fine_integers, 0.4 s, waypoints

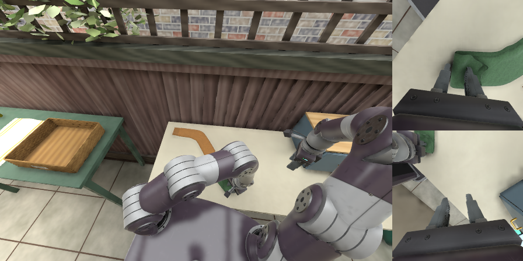R 400 -314 1102, 0 0 -100, 94 -35 0, 38. L 325 -111 822, 9 10 -99, 70 70 13, 33. Base. Camera 16 18 1668, 61 17 -77, 27 -96 0
39979,-31445,110191,25744,17964,19,3836,32523,-11121,82185,11816,28502,1929,3285,0,0,0

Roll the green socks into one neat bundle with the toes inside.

39903,-31410,110224,25745,17966,15,3836,33083,-10518,81362,11826,28509,1635,1256,7,-22,0
